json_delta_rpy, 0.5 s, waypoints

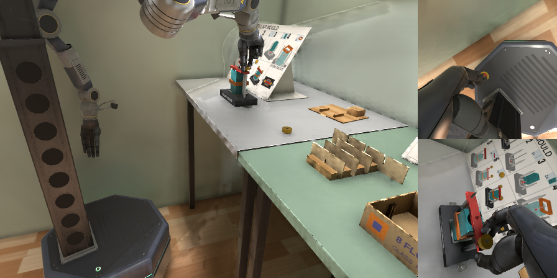R 521 -232 938, 0 -1 -100, 81 58 -1, 35, tips 15 22 124, 24 72 126, 6 72 125, -10 41 65, -22 39 58. L 42 153 564, -16 -71 -69, 2 -70 72, 96, tips 15 12 123, 21 -106 124, 4 -106 125, -13 -107 122, -28 -104 102. Base. Camera -106 -953 1109, 50 75 -43, 84 -55 1

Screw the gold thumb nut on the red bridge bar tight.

{"right": {"position": {"x": 2.6, "y": -1.1, "z": 0.9}, "rotation": {"roll": 0.5, "pitch": -0.2, "yaw": 59.6}, "thumb": {"thumb_x": 0.1, "thumb_y": 0.0, "thumb_z": 0.0}, "index": {"index_x": 0.0, "index_y": 0.1, "index_z": 0.0}, "middle": {"middle_x": 0.0, "middle_y": -0.3, "middle_z": 0.0}, "ring": {"ring_x": 0.0, "ring_y": -1.0, "ring_z": 1.3}, "little": {"little_x": 1.0, "little_y": 0.0, "little_z": 1.6}}, "left": {"position": {"x": -0.1, "y": 0.1, "z": 0.0}}, "base": {"forward": 0.0, "left": -0.2, "turn_left": 0.0}}
